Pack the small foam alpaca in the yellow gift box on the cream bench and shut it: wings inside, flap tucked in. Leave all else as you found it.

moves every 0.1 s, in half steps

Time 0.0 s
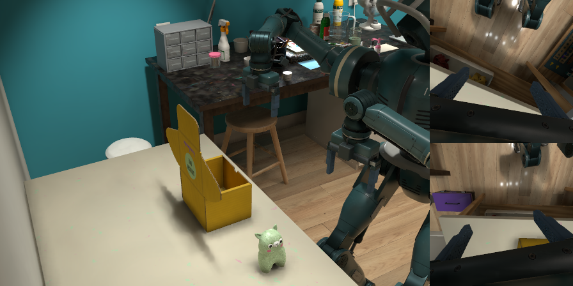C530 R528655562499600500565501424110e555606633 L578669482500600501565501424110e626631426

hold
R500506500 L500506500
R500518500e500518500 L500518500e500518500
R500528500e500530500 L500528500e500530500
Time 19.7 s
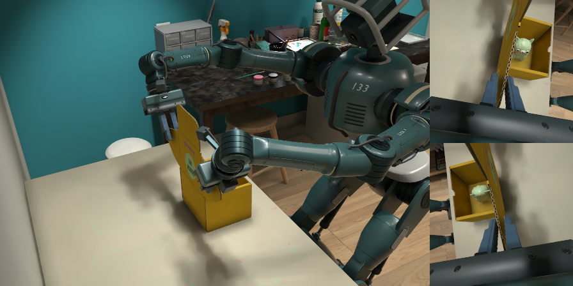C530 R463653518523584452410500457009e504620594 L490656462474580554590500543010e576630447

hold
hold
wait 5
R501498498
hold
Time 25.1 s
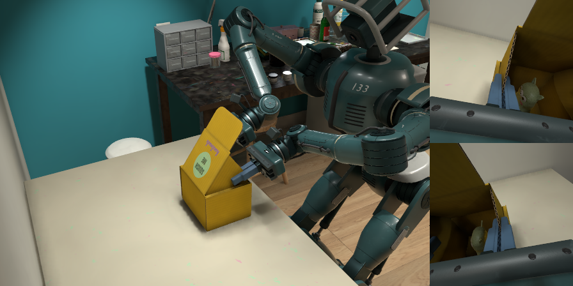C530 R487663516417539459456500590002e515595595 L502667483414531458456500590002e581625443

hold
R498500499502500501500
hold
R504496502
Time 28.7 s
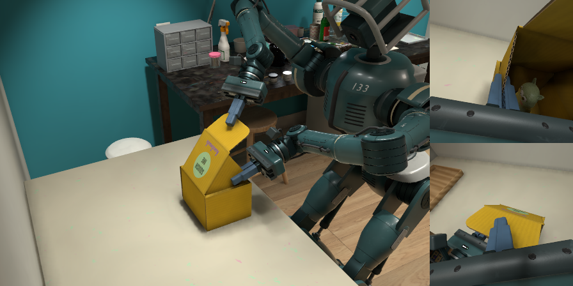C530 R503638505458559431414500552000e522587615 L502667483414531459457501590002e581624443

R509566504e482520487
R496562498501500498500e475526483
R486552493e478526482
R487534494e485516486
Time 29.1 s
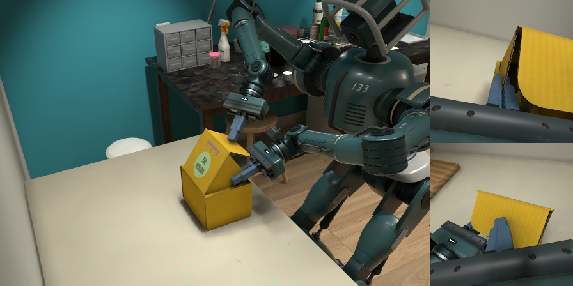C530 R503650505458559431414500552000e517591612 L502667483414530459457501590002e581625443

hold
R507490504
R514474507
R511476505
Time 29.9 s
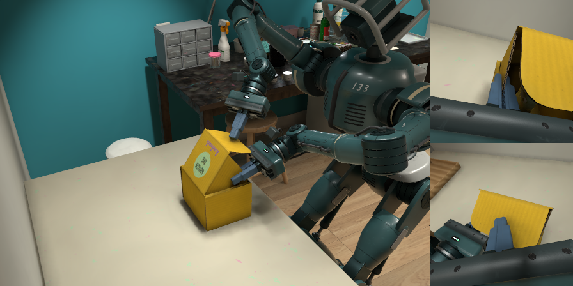C530 R505648506459560431414500552000e518590613 L502667483414531459457501590003e581624443

hold
hold
hold
hold
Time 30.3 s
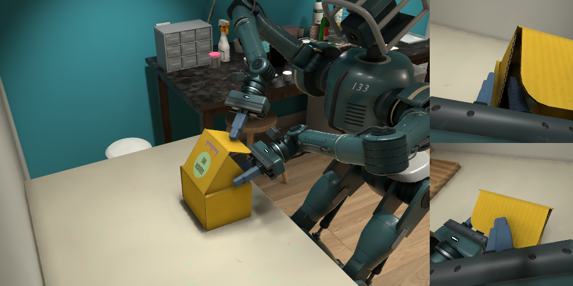C530 R505648506459560431414500552000e518590613 L502667483414531460458501591024e581624443

L505498503
L531490513501502498500
L560480523500504496500
L568472520500508491500e529472485
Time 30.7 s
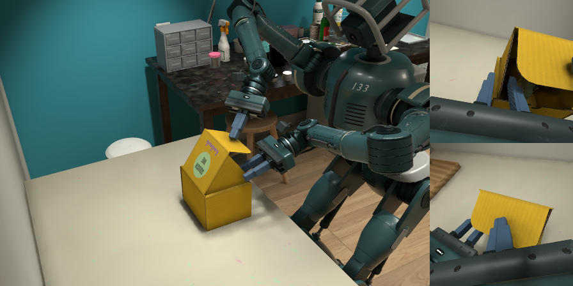C530 R505648506459560431414500552000e518590613 L511664487414533462460501592024e583623442

L561472508499514488500e549462477
L541474485498518481500e577466462
R500500500 L522476469496524476476e597472456
L502478465497526474500
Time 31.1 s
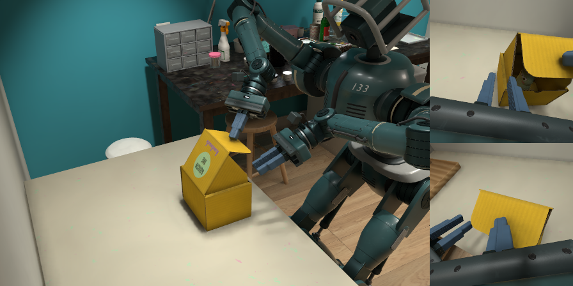C530 R505648506459560431414500552000e519590613 L518658483415545474475508597018e599616435

L485482468499526475500
L466484474499526475500
L456486476499526475500
L452488479497526474500
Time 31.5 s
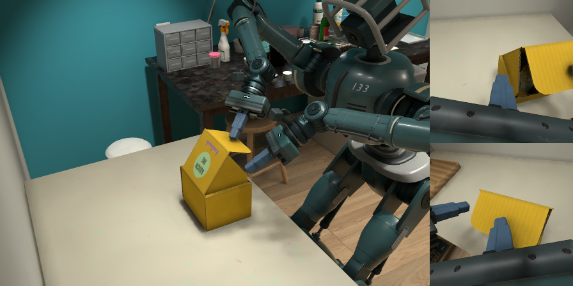C530 R505648506459560431414500552000e519590613 L511654477421561490496511599000e609612432

L452488479496526476500
L452488481496526476500
L453488482499526475500
L452492490499528475500
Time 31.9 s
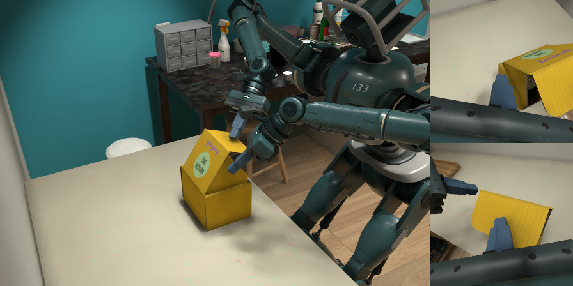C530 R505648506459560431414500552000e519590613 L500651473433574504518511598000e604609435

L453496501497528474500
L453500519496526476500
L453504537498526477500
L450510556499526475500
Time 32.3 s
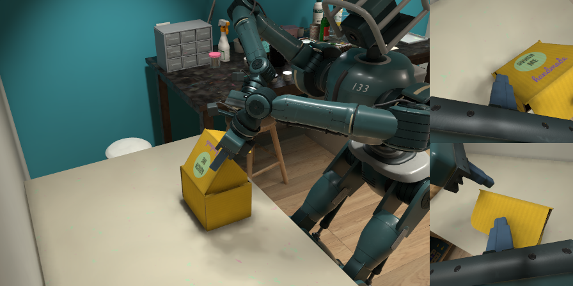C530 R505648506459560431414500552000e519590613 L490652479450585515539507592000e589610442

L449514567498526477500
L450514571496526476500
L454512567497524479500
L472508544500514487500
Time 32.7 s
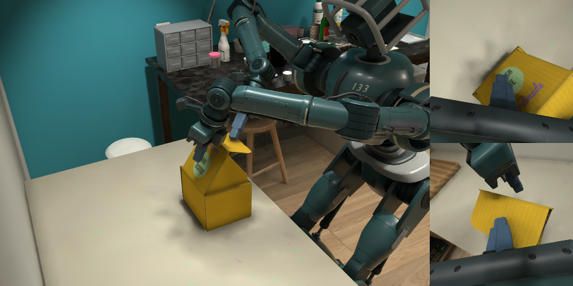C530 R505648506459560431414500552000e519590613 L480655494468592522556500583000e570613460

L489502513500504496500
L499498497
hold
hold
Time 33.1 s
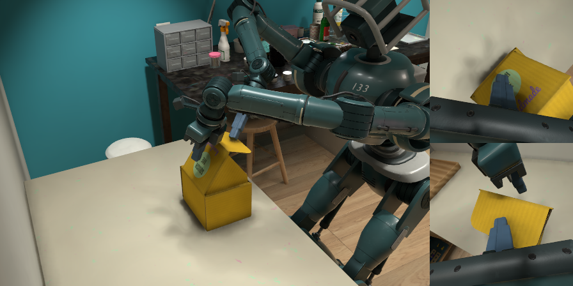C530 R505648506459560431414500552000e519590613 L479655494469593522557499583000e568614462

R498504499 L512510508
R498508499 L523518516500502500500
R494520499 L521514512
R490532497e487514489 L511506505e508492493
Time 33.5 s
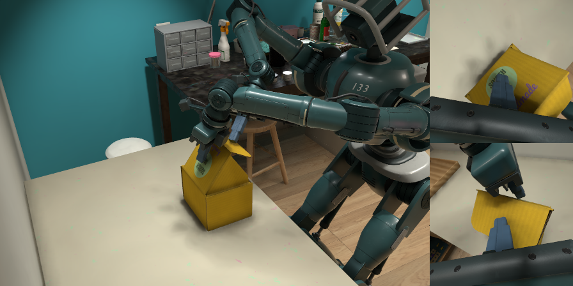C530 R504651506459560431414500552000e518591613 L483657496469593522557500582000e570613460

R487536496500502500500e486516487 L507506504
R487536496e485522486 L507508504
R488538497e483524489 L511510505500500500500
R492538498e483524489 L513512506
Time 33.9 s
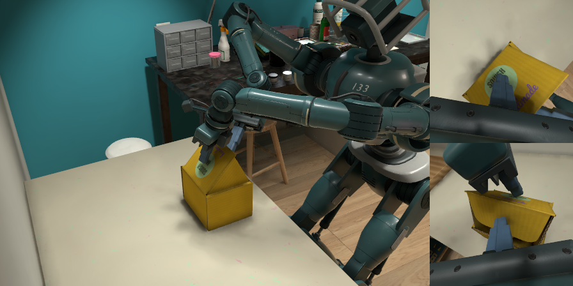C530 R502658505458560432415500552000e514595610 L484658497468592521557500582000e571613458

R498540499e483524489 L514516507
R505538503e484524492 L516518508
R512536508500500500500e487524496 L518520509
R516530512e490520502 L516522508
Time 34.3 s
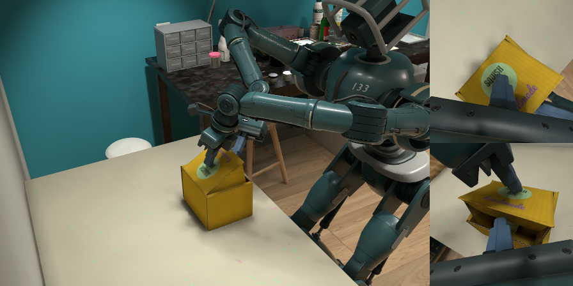C530 R504666506458560432415500552000e511600609 L487662499468592521557500582000e573613456

R525508530e500502522 L514524507
R528484552 L511524505
R513470573 L510526503
R498470581 L507526504
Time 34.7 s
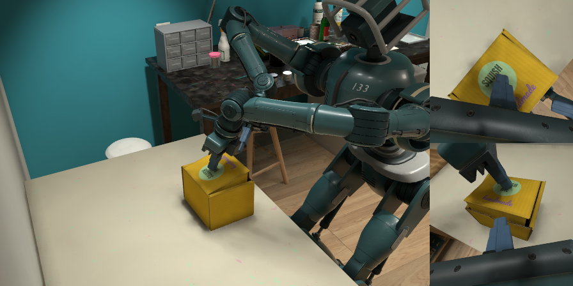C530 R508663518458560432415500552000e513600619 L489666500469592522557500582000e573614454

R494478562e518510582 L505526503
R497486534e509516549 L504526502
R497494514 L503526499
L503524499
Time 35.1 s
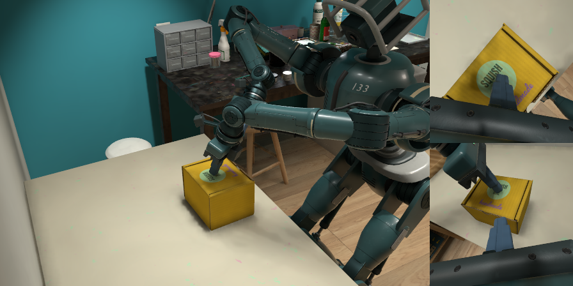C530 R507660525458560432415500552000e515602631 L490670500468592522557501582000e574616454

hold
L503520499
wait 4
R496500498
hold
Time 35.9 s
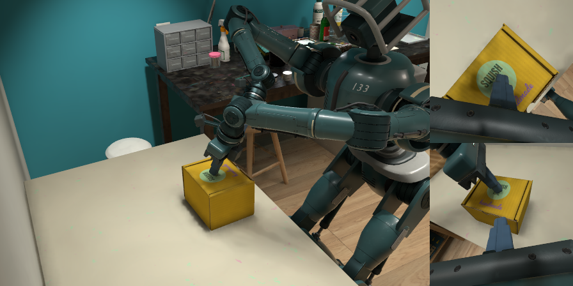C530 R507660525458560432415500552000e515602632 L490670500467592522557501582000e574616453

hold
hold
R491488513 L512484490
R484476528500500500540 L523452480500500496540
R484470537500500500540e521510553 L536432468500500500540
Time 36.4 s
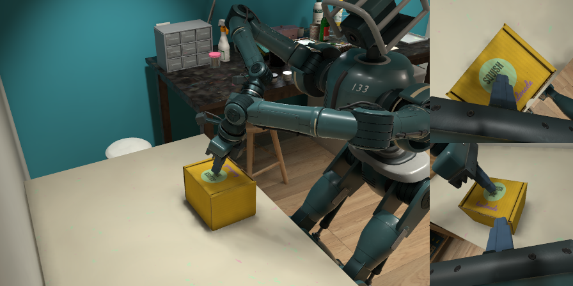C530 R505658528458560431415500552000e517602636 L492666498469593522557500582000e576614452

R488474539500500500540e518520554 L551442460500500500540
R487476536501500498540e520520550 L561458452500500500540
R488478534501500498540 L565466449501500498540
R489476532500500500533e518522540 L567468450501500498535
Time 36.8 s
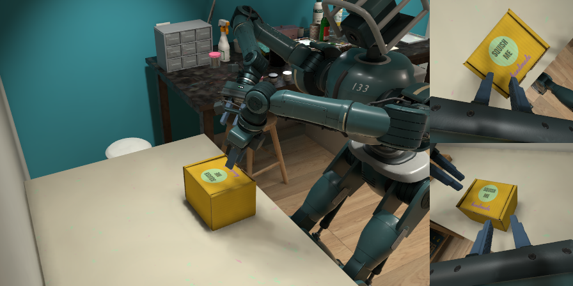C530 R502652536458560431415501552036e522606647 L505655488469592522557500582034e589610443

R489478530e514528536 L560470454
R493486519e507520521 L538482472
L513494491
hold
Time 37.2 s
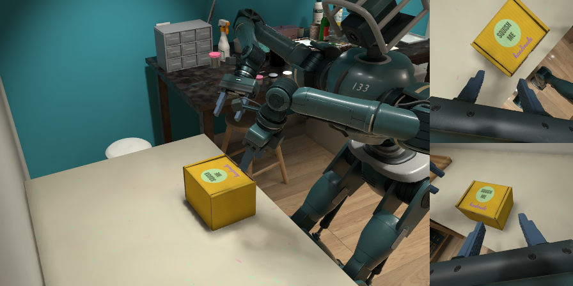C530 R501649540458560431415500552060e524610653 L514651482469592522557500582060e598609438

hold
hold
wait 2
R502502501
hold
